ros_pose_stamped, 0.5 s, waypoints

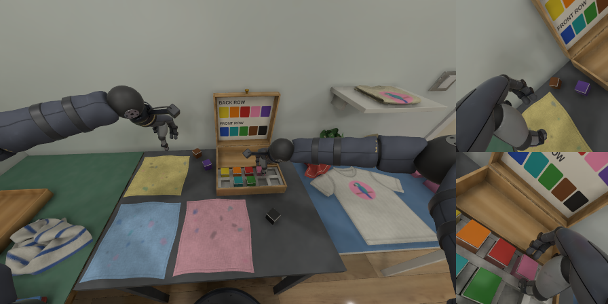R 599 -97 866, 0 0 -100, 99 13 0, 41, tips 15 19 124, 24 75 125, 6 75 125, -10 40 62, -21 39 57. L 559 259 1022, 0 0 -100, -100 0 0, 51, tips 15 -14 124, 24 -80 126, 7 -81 125, -10 -40 65, -21 -39 59. Base. Head 5 42. Camera 134 7 1370, 74 7 -67, 9 -100 0
right_pose: {position: {x: 0.5995, y: -0.0971, z: 0.8663}, orientation: {x: 0.658, y: 0.753, z: -0.003, w: 0.000}}
right_gripper: {position: 0.0413}
right_thumb: {thumb_x: 0.0146, thumb_y: 0.0188, thumb_z: 0.1243}
right_index: {index_x: 0.0237, index_y: 0.0753, index_z: 0.1254}
right_middle: {middle_x: 0.0063, middle_y: 0.0749, middle_z: 0.1254}
right_ring: {ring_x: -0.0096, ring_y: 0.0405, ring_z: 0.0623}
right_little: {little_x: -0.0214, little_y: 0.0390, little_z: 0.0567}
left_pose: {position: {x: 0.5591, y: 0.2590, z: 1.0222}, orientation: {x: -0.706, y: 0.708, z: 0.002, w: 0.001}}
left_gripper: {position: 0.0513}
left_thumb: {thumb_x: 0.0145, thumb_y: -0.0140, thumb_z: 0.1245}
left_index: {index_x: 0.0239, index_y: -0.0799, index_z: 0.1256}
left_middle: {middle_x: 0.0067, middle_y: -0.0808, middle_z: 0.1250}
left_ring: {ring_x: -0.0096, ring_y: -0.0401, ring_z: 0.0655}
left_little: {little_x: -0.0214, little_y: -0.0385, little_z: 0.0591}
base: {forward: 0.0000, left: 0.0000, turn_left: 0.000}
head: {pan: 0.088, tilt: 0.731}

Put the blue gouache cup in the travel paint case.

right_pose: {position: {x: 0.5997, y: -0.0971, z: 0.8727}, orientation: {x: 0.658, y: 0.753, z: -0.003, w: 0.000}}
right_gripper: {position: 0.0417}
right_thumb: {thumb_x: 0.0148, thumb_y: 0.0194, thumb_z: 0.1243}
right_index: {index_x: 0.0237, index_y: 0.0756, index_z: 0.1254}
right_middle: {middle_x: 0.0062, middle_y: 0.0743, middle_z: 0.1253}
right_ring: {ring_x: -0.0096, ring_y: 0.0402, ring_z: 0.0656}
right_little: {little_x: -0.0210, little_y: 0.0391, little_z: 0.0596}
left_gripper: {position: 0.0517}
left_thumb: {thumb_x: 0.0146, thumb_y: -0.0138, thumb_z: 0.1245}
left_index: {index_x: 0.0238, index_y: -0.0797, index_z: 0.1256}
left_middle: {middle_x: 0.0066, middle_y: -0.0808, middle_z: 0.1249}
left_ring: {ring_x: -0.0096, ring_y: -0.0402, ring_z: 0.0653}
left_little: {little_x: -0.0212, little_y: -0.0385, little_z: 0.0591}
head: {pan: 0.090, tilt: 0.732}
